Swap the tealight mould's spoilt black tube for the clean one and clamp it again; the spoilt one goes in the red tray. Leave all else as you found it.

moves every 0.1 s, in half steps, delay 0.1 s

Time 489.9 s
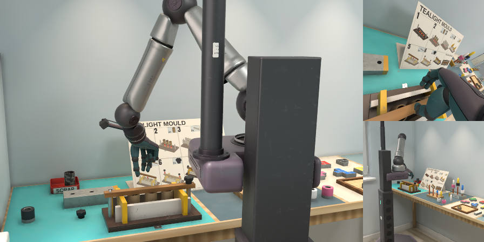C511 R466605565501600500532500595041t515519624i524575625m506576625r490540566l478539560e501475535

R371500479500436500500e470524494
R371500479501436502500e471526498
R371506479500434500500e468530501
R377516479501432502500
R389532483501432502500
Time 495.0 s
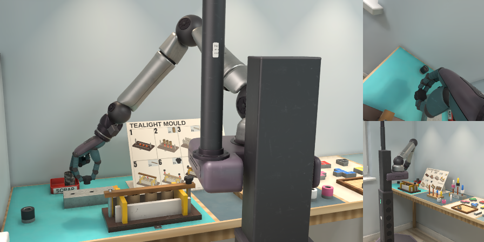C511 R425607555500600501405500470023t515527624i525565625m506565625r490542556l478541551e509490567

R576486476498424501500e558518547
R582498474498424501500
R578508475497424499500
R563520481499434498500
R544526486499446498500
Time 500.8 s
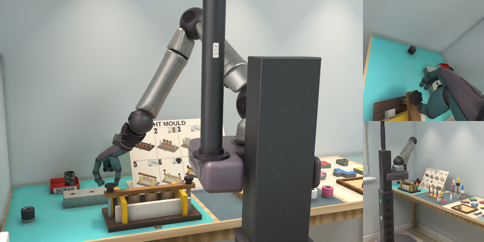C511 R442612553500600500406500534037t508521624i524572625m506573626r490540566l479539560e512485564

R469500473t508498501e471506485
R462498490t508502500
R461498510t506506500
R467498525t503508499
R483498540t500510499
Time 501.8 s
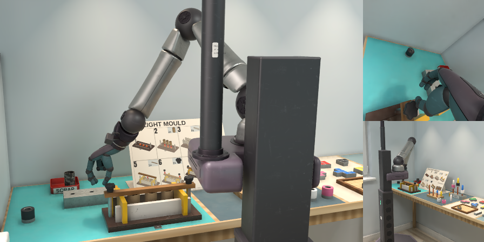C511 R437612556500600500406500534025t518533622i524572625m506573626r490540566l479539560e509486562

R535502468t495488502
R521502458t499487502
R500500455t503489502
R485500459t506493501
R469500473t508497501e471508485
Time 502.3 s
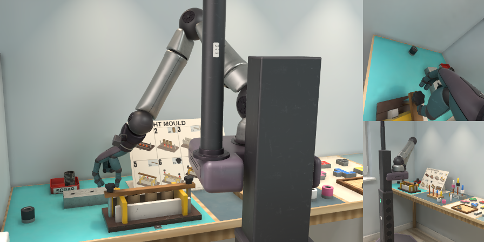C511 R442612551500600500406500534040t508517624i524572625m506573626r490540566l479539560e512485564

R462500489t508501500
R461500510t506505500
R467500525t504508500
R483498540t501511499
R503498548t497512499
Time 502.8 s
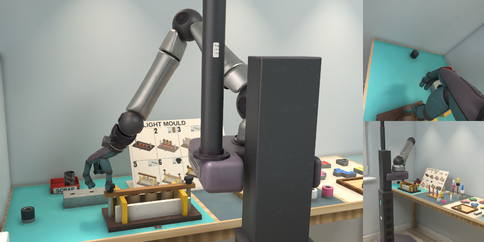C511 R435613550501600499406501534044t521513625i524572625m506573626r490540566l479539560e507487561

R525498544t493510499
R543500531
R550502507t489497500
R548502486t491491501
R535502468t494487502
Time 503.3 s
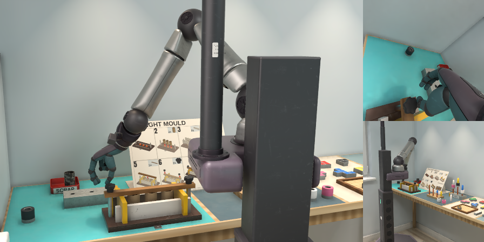C511 R439612557500600500406500534024t514533622i524572625m506573626r490540566l479539560e511486564

R520502456t498487502
R500502455t502488502
R485500459t505492501
R469498473t508497501
R462498490t508501501e473508484
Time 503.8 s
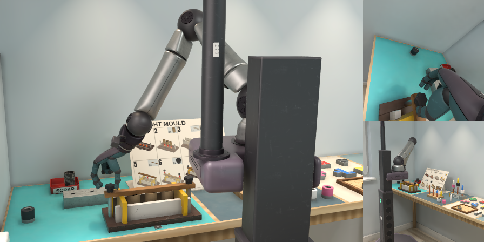C511 R441613549500600500406501534043t509514624i524572625m506573626r490540566l479539560e511486564

R461498510t507505501
R467500525t505509500
R483498540t502512499
R501500549t497513499
R526500552t493511499
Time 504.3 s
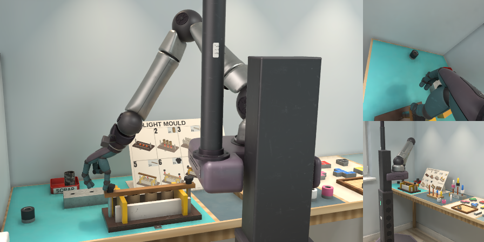C511 R434613551501600499406501534039t525518625i524572625m506573626r490540566l479539560e507487561

R547500547
R561500520t489498500
R562500490t492493501
R546500457t495492501
R524500444t500495501
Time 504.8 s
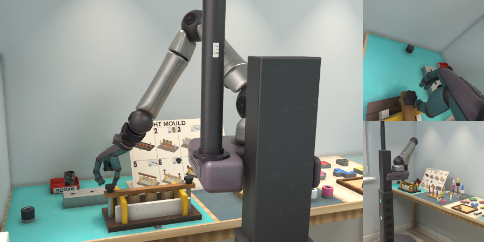C511 R443613557500600500406500534032t513526624i524572625m506573626r490540566l479539560e514487567

R509500454t503497500e490504497
hold
hold
R503498497
hold
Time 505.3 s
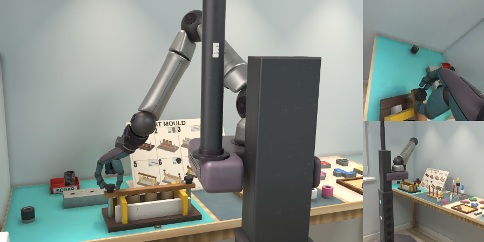C511 R445613550500600500406500534036t515522624i524572625m506573626r490540566l479539560e514487567

hold
hold
R502498499500474500500
R501498497500450500500
R502498499500430500500
R504498499500428500500
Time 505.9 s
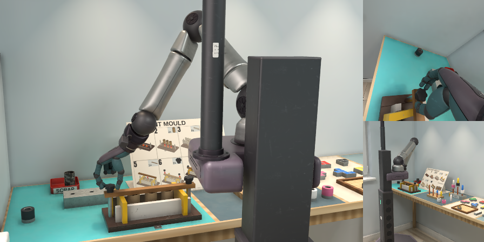C511 R444613550501600500402501518036t515522624i524572625m506573626r490540566l479539560e515487568

R504498500500446500500
hold
hold
Rt500504500i500495500m500495500
hold
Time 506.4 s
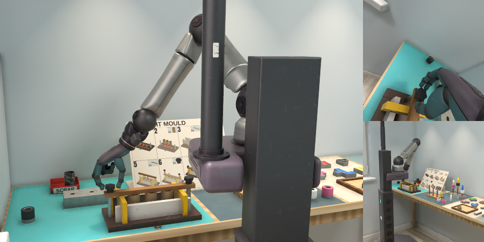C511 R445613550501600500401501489036t515522624i524572625m506573626r490540566l479539560e520489572

Rt500504500i500495500m500494500
Rt500503501i500499500m500494500
Rt500503501m500499500
Rt500499500i500498500m500498499
Rt501510497i499493498m500493497r500500499l500500499
Rt502520493i498488497m500487495r500500497l500500497
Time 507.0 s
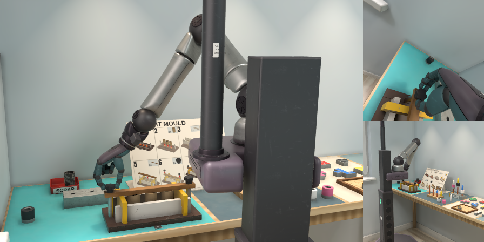C511 R445613550501600500401501490026t515527624i524568626m506568626r490540566l479539560e520489573

R503498497501504502500t502527490i498485495m500484493
R503498497501532502500m500485494r500500497l501500497
R503498497500566500500i498485496r500500497
R501498497500590500500t503526491m499484494r500500497l501501498e446482452
R503498497500602500500i498486496r500500497l500501498
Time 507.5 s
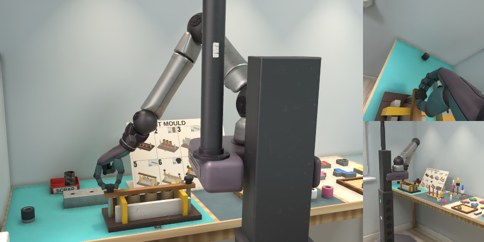C511 R445613550500600500401500510023t514528624i524566625m507567625r490540561l479540556e518488571

R504498499502606499500e434494448
R504498499502606499500t505527490r500501497l500500498
R504498499502606499500
R504498499502600499500l500501498
R505498496502574499500
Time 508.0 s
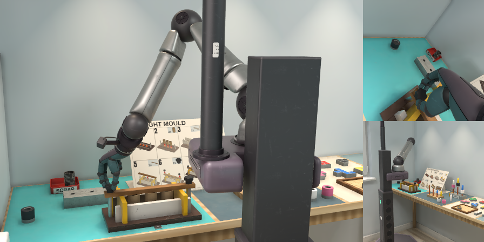C511 R444613550500600499434500575023t515528624i524565625m507566626r491541557l479540553e506487561

Rr499501499
hold
hold
Rr500502499l500500499
hold
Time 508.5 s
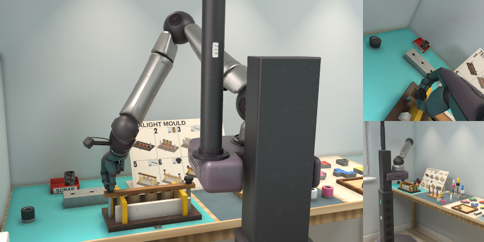C511 R445613550500600500454500589023t515528624i524566625m507567626r490542556l478542551e500489557

R503498497500520500500
R502498499500554500500
R501498497500588500500
R501498497500606500500
R503498497499614498500
R503498497499614498500
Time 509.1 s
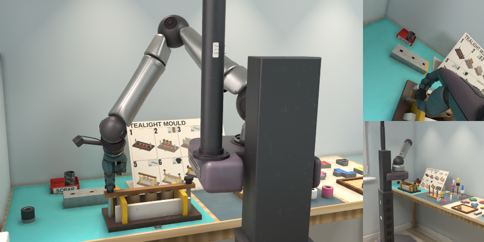C511 R444613550500600500492500600023t515528624i524566625m507567626r490543556l478542551e495492554

R503498497499596498500
R503498497500560500500t507527490i498488496
hold
R504498499500508500500
Rt511526491
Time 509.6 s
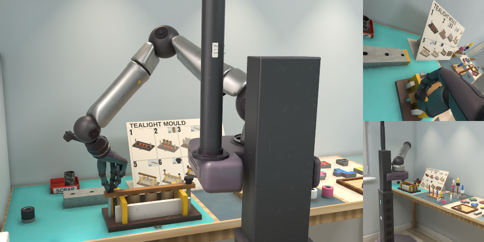C511 R444613550500600500548500588021t511529624i524565625m507566626r490543556l478542551e489499553

hold
Rt509520494i498491497m499489495
Rt502507498i499497499m500496498
Rt499499500i500501500m500501500
Rt499497500i500503500m500504500
Rt500496500i500505500m500505500
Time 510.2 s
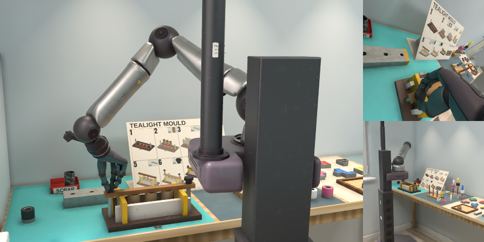C511 R445613550500600500548500588024t511527624i525566625m507566625r490543556l478542551e489499554

Rt502494500i499506500m500506500r500498504l500499504
Rt503496500i499504500m500504500l500499503
Rr500498507l501498505
R501494497t502495500i500505500m500505500r500500504l500500503
R501478497r500500504l500500503
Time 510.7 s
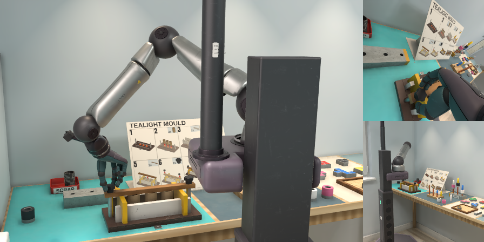C511 R445613550500600500549500587036t513521624i524572625m507572625r490541560l478540554e489500554

R504458499500498500500t501494501i500506500m500505500l500500502
R506434500500488500500t501485501i500515500m500515500r500500502
R511420500500476500500t500475500i500525500m500526500l501500501
R518412502500466500500t500475498i500524499m500525500r500499501l501500501
R527412505500460500500r500499501
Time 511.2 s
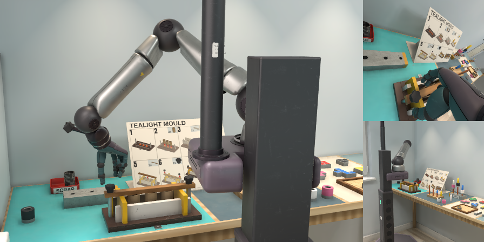C511 R445604550500600500544500590073t515503625i524592626m507591626r490541565l478540558e494493553

R536416506500460500500l500499501
R543424508500462500500
R543438506500468500500
R536452506500474500500
R524470502500484500500
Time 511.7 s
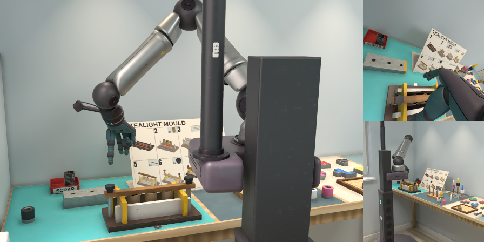C511 R452588552500600500518500598096t515488623i524606624m507606626r490540566l478539559e509477552

hold
hold
R502498499
hold
hold
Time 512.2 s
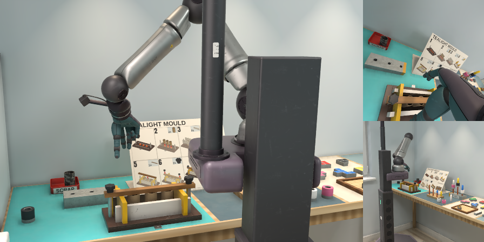C511 R454584552500600500511500599096t515488623i524606624m507606626r490540566l478539559e514474551

hold
hold
hold
hold
hold
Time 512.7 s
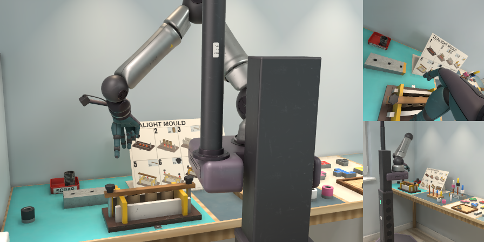C511 R454584552500600500511500599096t515488623i524606624m507606626r490540566l478539559e514474551

done
